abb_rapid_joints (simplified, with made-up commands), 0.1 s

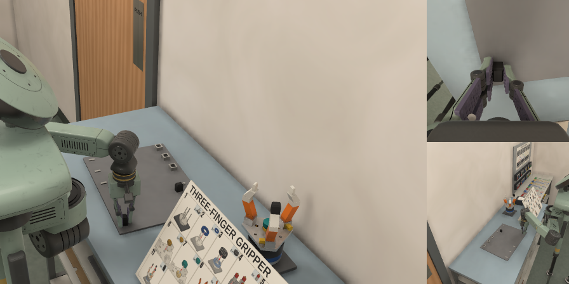R joints -105 99 72 146 70 92 62, 452 131 32, 0 0 -100, 97 -25 0, 15. Torso joints 615. Base. Camera -15 -936 1014, 49 70 -52, 84 -53 9
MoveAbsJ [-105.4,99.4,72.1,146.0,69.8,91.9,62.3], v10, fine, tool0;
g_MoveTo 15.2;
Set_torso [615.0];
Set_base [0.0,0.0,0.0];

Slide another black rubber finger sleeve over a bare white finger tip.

MoveAbsJ [-105.0,100.0,70.3,145.2,68.0,92.5,62.3], v80, fine, tool0;
g_MoveTo 6.8;
Set_base [0.0,0.1,0.0];
